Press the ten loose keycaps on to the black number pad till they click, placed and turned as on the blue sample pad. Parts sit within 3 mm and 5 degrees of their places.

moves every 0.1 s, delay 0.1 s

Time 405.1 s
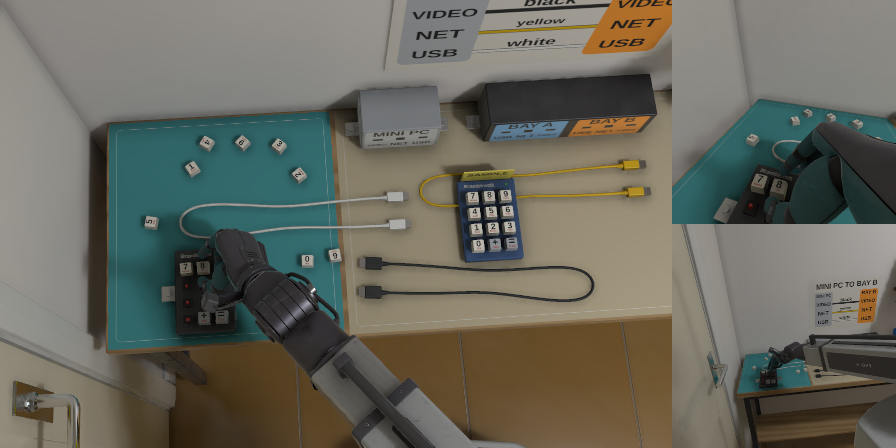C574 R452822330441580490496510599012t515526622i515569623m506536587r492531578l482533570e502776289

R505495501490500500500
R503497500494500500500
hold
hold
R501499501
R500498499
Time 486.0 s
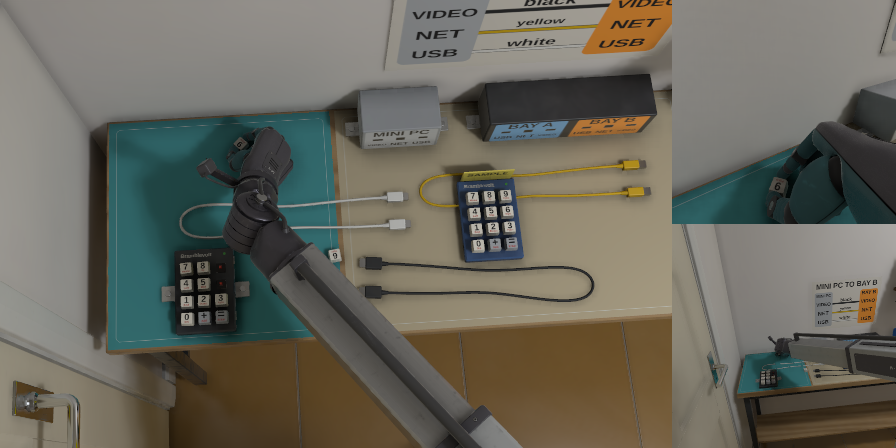C574 R464830382452577543566500575004t516531621i516564622m506536586r491531577l482532570e489788320

Rt500507498i501492498m500499497r500499497l501500498
Rt500512496i501488497m500498496r500499496l502499496
Rt500509498i501492499m500498496r500499496
Rt500504499i501497500m500498496r500499496l502500496
Rt499502500i500498500m500498496r500499496l501499496
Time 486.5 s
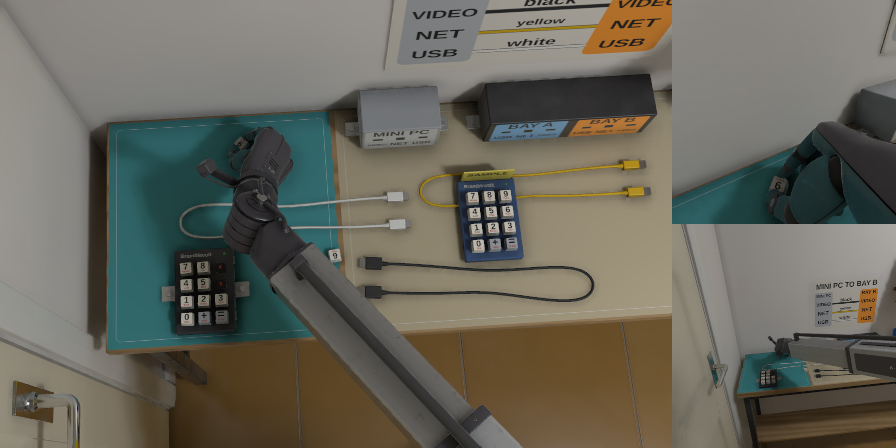C574 R464830382452577543566500575000t516533621i516562622m507534582r491530574l483531566e489788320

Rt500502499m500499496r500499496l501500497
Rr500499496l500500498
Rt500503499m500500497r500500496
Rt500505499i501495499
R501496500
R501489500
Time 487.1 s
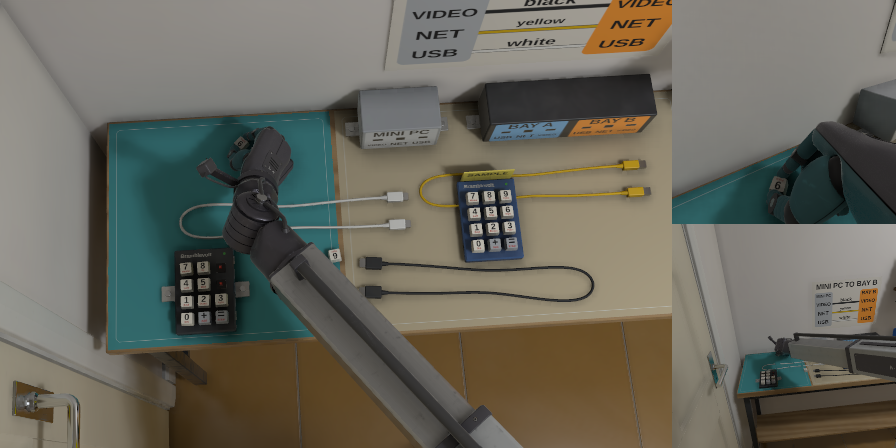C574 R464829382452577543566500575000t516533621i516562622m507533577r492530570l483531562e489788320

R502485495500503500500
R505485485500507500500
R507487475501511500500t500506499
R509490468500515500500
R510494464500516500500t501507498i501494499m500500499r500500497l501500500
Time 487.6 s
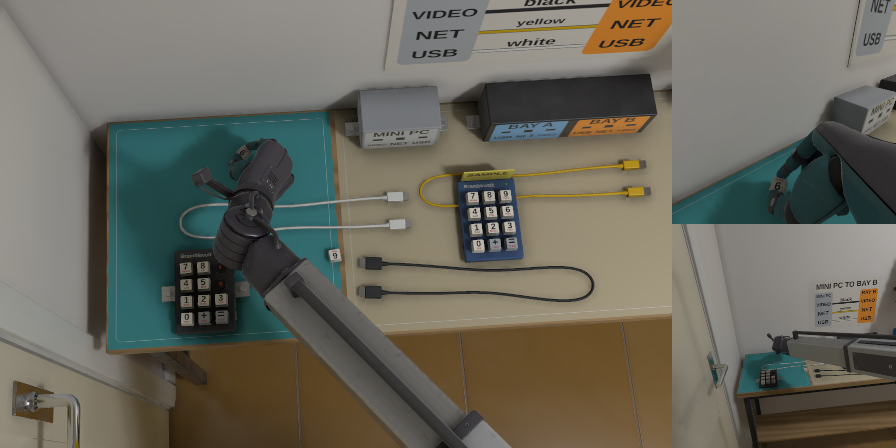C574 R467822372459576550577500563000t515533622i516562622m507533576r492530569l483531561e486781310

R510497463500517500500t501508497i501492498m500500497r500500496l501500499
R510500462500517499500t501509497i501491498m500500496l501500498
R510502463499517499500t501510497i501489498m500500496r500500496l501500498
R510504463499517500500t502511496i502489497r500500496l501500498
R509506463500517500500m500500498
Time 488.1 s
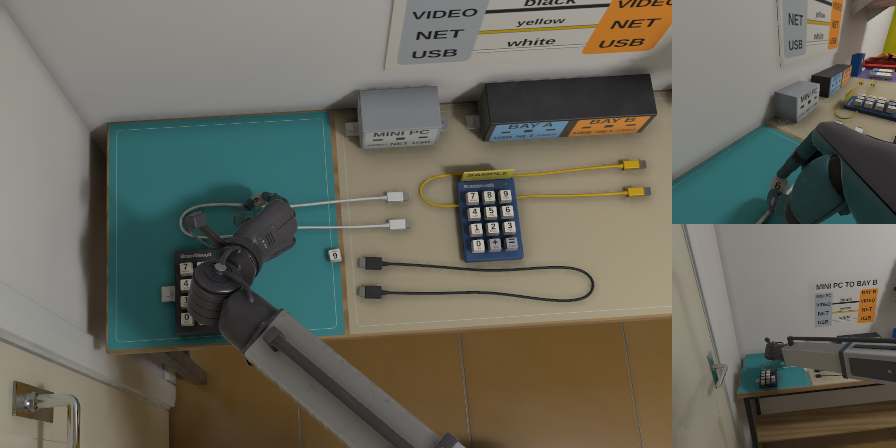C574 R473822351477576560593500536000t516534622i516561622m507533572r492529566l483531558e479781293

R509508464500517499500
R509509468499516499500i501489497
R507509473499514500500
R505508479499511500500
R504508487499507500500
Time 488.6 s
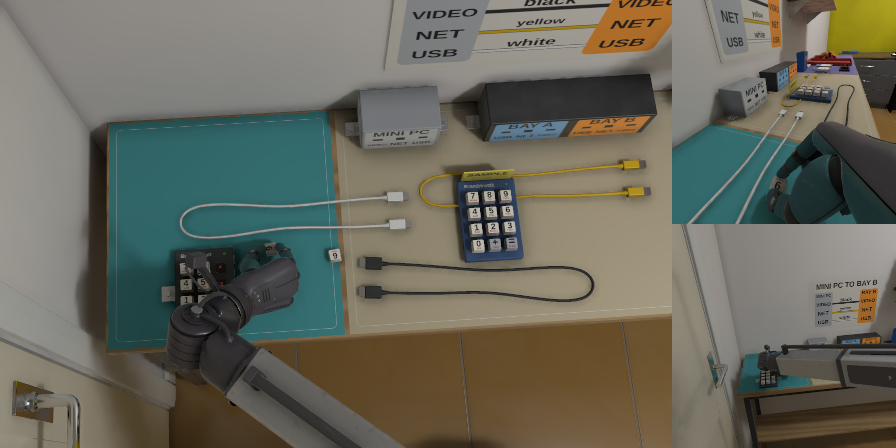C574 R477826334494576564600500510000t516534621i516561622m507533571r492529565l483531557e474785283

R503509495
R501508500t501509497i501491498m500500499l501500500
R500506501t501505498i501495499
Rt500503499i500497499m500499500r500500499
Rt500501500i500499500m500500501r500500501l500500501
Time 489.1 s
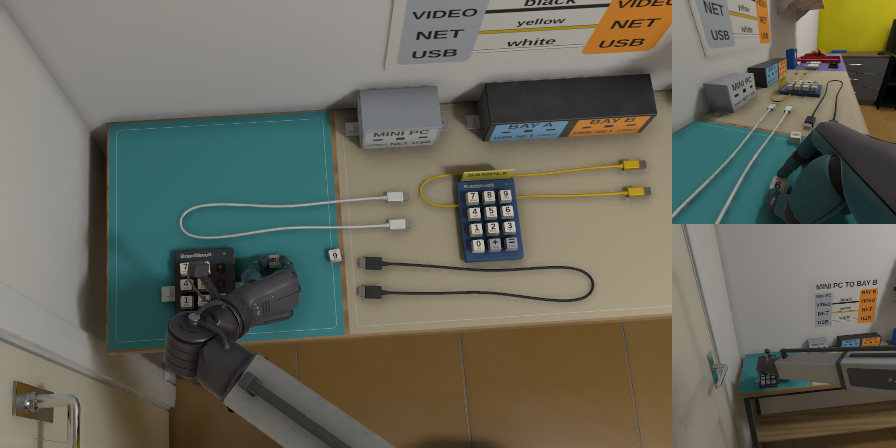C574 R478830333495577564600500507000t516533621i516562622m507533570r492529564l483530557e473788283

Rt500499500i500500499r500500501
Ri501500500r499500500
Rt500499500i500501500r500500499
hold
Rt500498500i500502500
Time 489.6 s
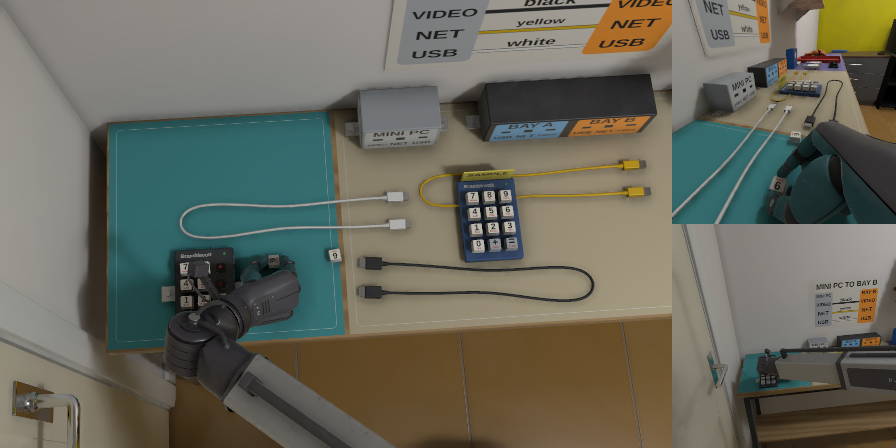C574 R478830333495577564600500508001t516532622i516564622m507533571r492529565l483530558e473788283

hold
Rt500497500i500503500m500501503r500500503l500500502
Rt499496500i499503501m500500506r499501505l500500506
R501496500i499503501m500500508r499501506l500500505
R501491498m500502509l500501508
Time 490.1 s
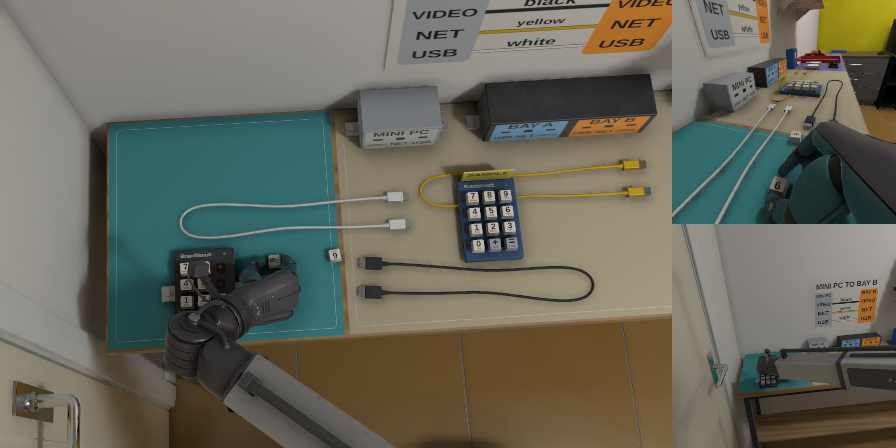C574 R478829333495577564600500508008t515527622i515568623m507533577r492530570l482530562e473787282

R501487495t500499500r500501503
R501485493m499503505r500501503l500501505
R501489495m499502504r500501503l500502505
R501495498r499501503l500501502
Rm500500502l500501502
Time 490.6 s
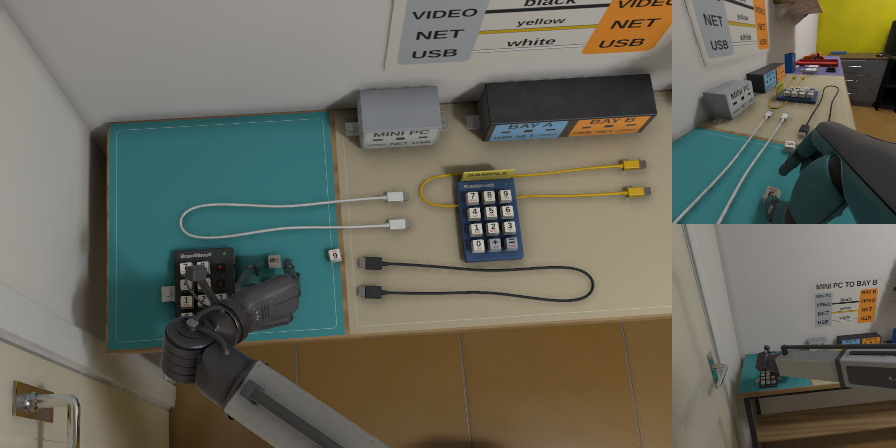C574 R478823330495577564600500508011t515527622i515569623m506536586r491532577l481532570e474782280

Rr500500501
hold
R501499501500497500500i500499500r500499501
R502496502499492500500l501500501
R504495502499488500500
R505495503499484500500t500501500
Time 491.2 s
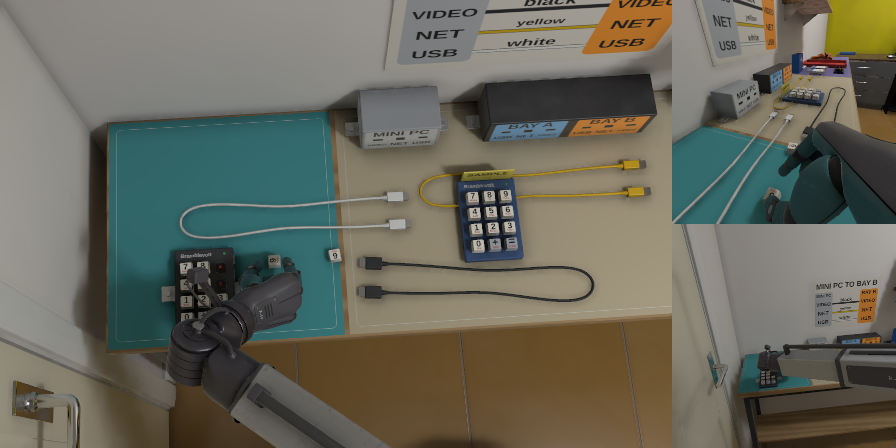C574 R478822330488577562598500518010t515527622i515568623m506536587r491531578l482532571e478780278

R505495503498482500500
R505495503498481499500
R505496503499481499500
R505497504499481500500
R505498504498481500500
